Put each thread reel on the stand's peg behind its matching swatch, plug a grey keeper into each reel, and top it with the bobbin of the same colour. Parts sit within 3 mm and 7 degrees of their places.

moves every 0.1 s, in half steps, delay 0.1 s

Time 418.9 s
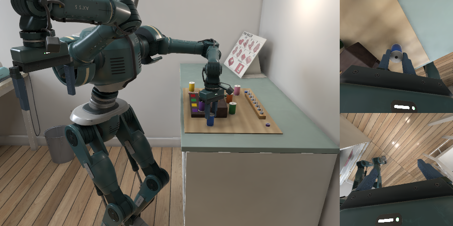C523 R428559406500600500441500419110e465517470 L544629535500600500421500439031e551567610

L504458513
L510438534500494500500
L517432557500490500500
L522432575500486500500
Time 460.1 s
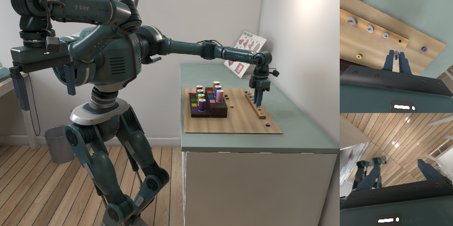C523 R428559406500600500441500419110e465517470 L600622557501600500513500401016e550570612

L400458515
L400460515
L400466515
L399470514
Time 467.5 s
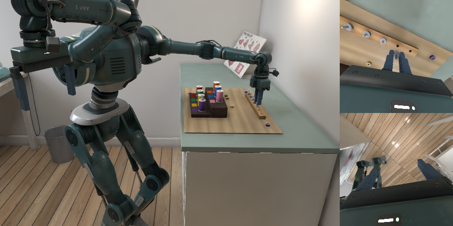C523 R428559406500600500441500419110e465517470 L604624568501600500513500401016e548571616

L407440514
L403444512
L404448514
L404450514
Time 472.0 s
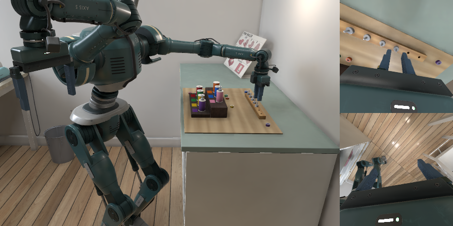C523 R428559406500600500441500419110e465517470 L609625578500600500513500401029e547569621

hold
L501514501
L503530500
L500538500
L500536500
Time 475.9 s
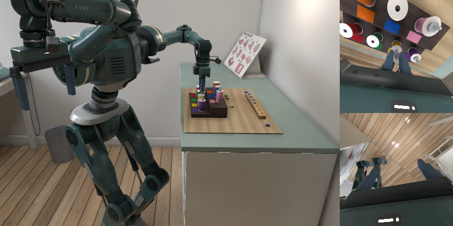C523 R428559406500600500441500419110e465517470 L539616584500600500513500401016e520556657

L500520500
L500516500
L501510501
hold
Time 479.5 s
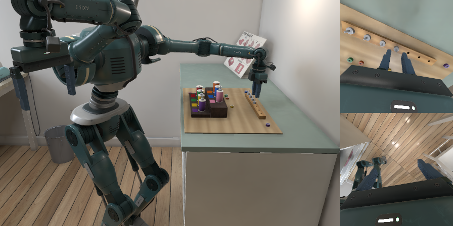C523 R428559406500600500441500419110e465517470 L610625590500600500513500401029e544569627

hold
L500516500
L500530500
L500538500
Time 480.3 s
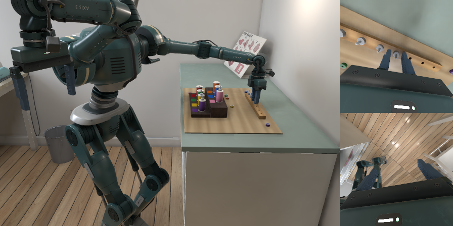C523 R428559406500600500441500419110e465517470 L610634590500600500513500401028e544572626

hold
hold
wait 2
L500502500499500499495
hold
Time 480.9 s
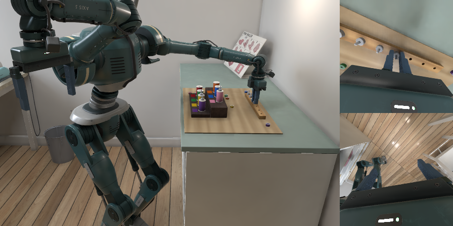C523 R428559406500600500441500419110e465517470 L610634590500600500513500401016e544572626

L500502500500500500500
hold
hold
L500478500
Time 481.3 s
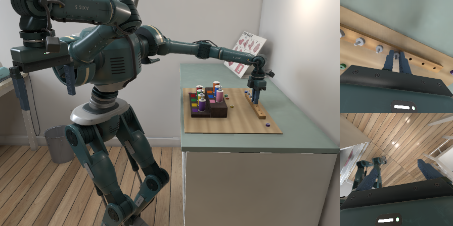C523 R428559406500600500441500419110e465517470 L610634590500600500513500401016e544572626

L494456500
L467434503
L438430503
L416434503
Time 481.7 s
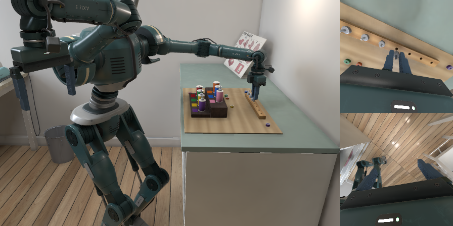C523 R429559406500600500441500419110e465517470 L606624590501600500513500401016e541568633

L406440504
L401446504
L401448504
L404452504
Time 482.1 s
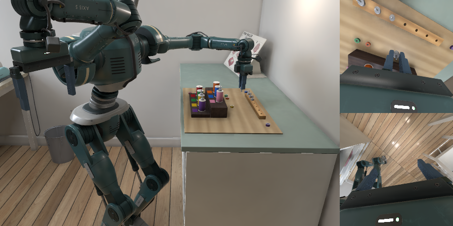C523 R428559406500600500441500419110e465517470 L586612591501600500513500401016e532562646

L408456503
L418468502
L431480501
L446494500
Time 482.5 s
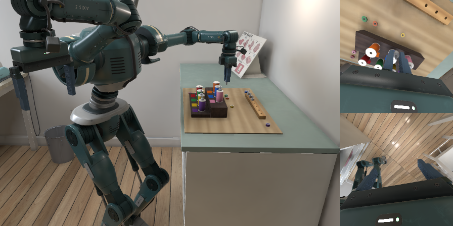C523 R428559406500600500441500419110e465517470 L568604591501600500513500401016e524557654

L462504502
L479506500
hold
hold
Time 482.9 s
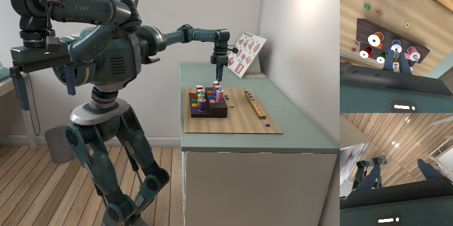C523 R428559406500600500441500419110e465517470 L561604592500600500513500401016e521556656

hold
L501510501
L501518501
L501522501
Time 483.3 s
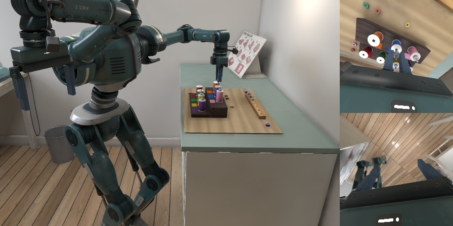C523 R428559406500600500441500419110e465517470 L561605592500600500513500401016e521556656

L500520500
L500520500
L500520500
L501516499
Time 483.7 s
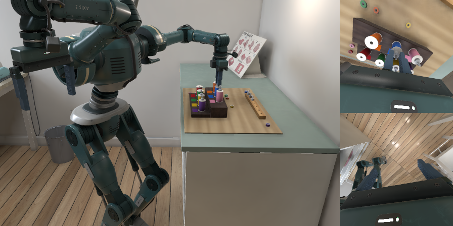C523 R428559406500600500441500419110e465517470 L561610592500600500513500401016e521556656

L501510499
L500504500
hold
hold
L500504500500500500513
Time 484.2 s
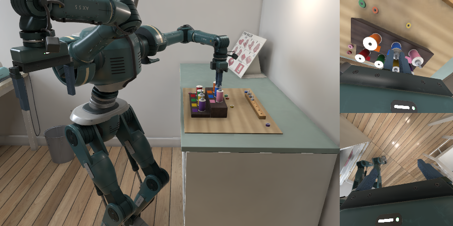C523 R428559406500600500441500419110e465517470 L561611592500600500513500401016e521556656

hold
hold
hold
L500486500
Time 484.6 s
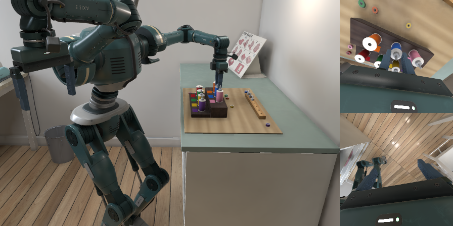C523 R428559406500600500441500419110e465517470 L561612592500600500513500401029e521556656

L500464500
L520456504
L552468510
L581494515
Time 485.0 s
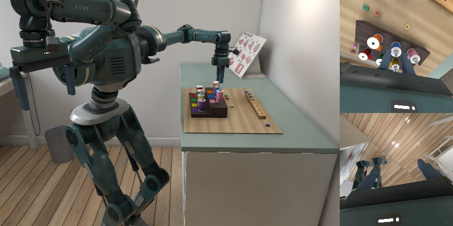C523 R428559406500600500441500419110e465517470 L566604593500600500513500401029e523557654

L595522519
L600542520
L600550520
L595552519
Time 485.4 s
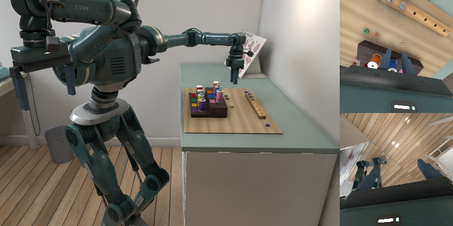C523 R428559406500600500441500419110e465517470 L586611596500600500513500401029e531562647

L594554517e541524452
L584550515e539516451
L573540515e532516455
L557534513
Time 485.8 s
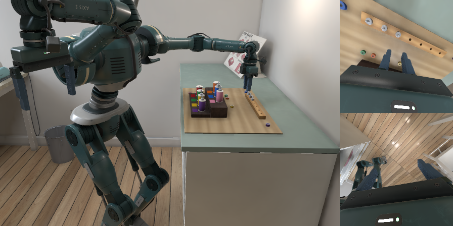C523 R428559406500600500441500419110e465517470 L602620599499600500513500401029e537565640

L541526509
L527516506
L513506502
hold
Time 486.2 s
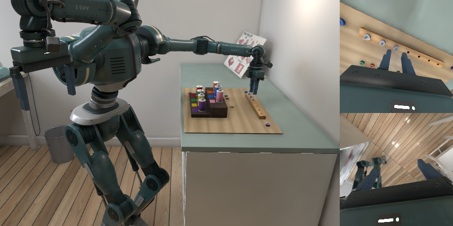C523 R428559406500600500441500419110e465517470 L610625601500600500513500401029e542568633

hold
L500516500
L501532501
L501540501
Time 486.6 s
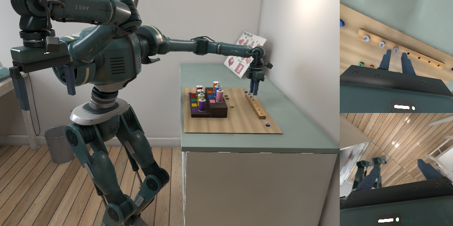C523 R428559406500600500441500419110e465517470 L610628601500600500513500401029e542569632

L500536500
L500526500
L500516500500500500483
L500508500
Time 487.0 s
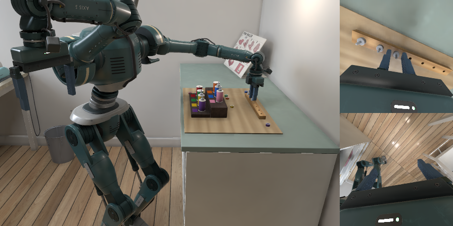C523 R428559406500600500441500419110e465517470 L610634601500600500513500401027e542571631

L500504500
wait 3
L500500500500500500495
hold
hold
L500478500
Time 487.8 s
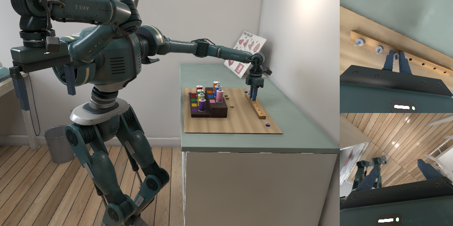C523 R428559406500600500441500419110e465517470 L610634601500600500513500401016e542571631

L494454500
L473434500
L446426500
L421432502
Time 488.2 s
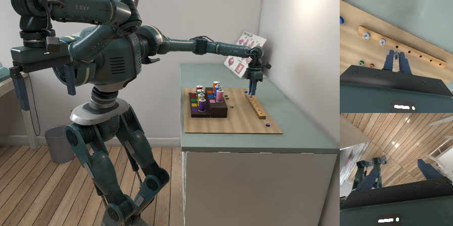C523 R429559406500600500441500419110e465517470 L605622601501600500513500401016e539566637

L405444500
L401454498
L400460499
L395464501
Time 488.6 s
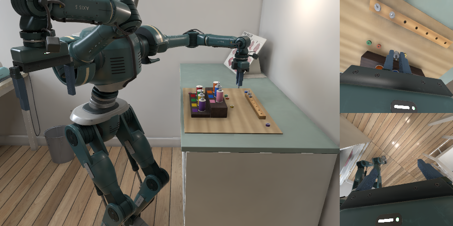C523 R428559406500600500441500419110e465517470 L585611601501600500513500401016e528559651

L392468501
L391474499
L391484499
L394500499e439480534
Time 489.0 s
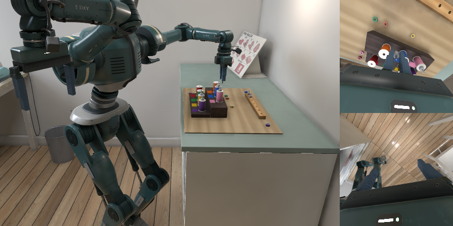C523 R428559406500600500441500419110e465517470 L563606601501600500513500401016e515552660

L401516498e442482528
L417526497
L432530500
L452526501
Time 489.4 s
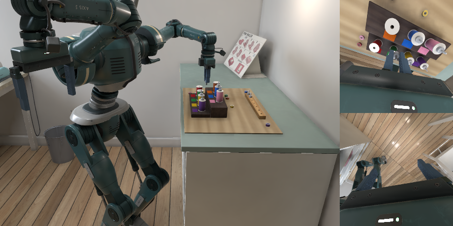C523 R428559406500600500441500419110e465517470 L545610601500600500513500401016e504548665

L465520500
L483510499
L494504500
hold
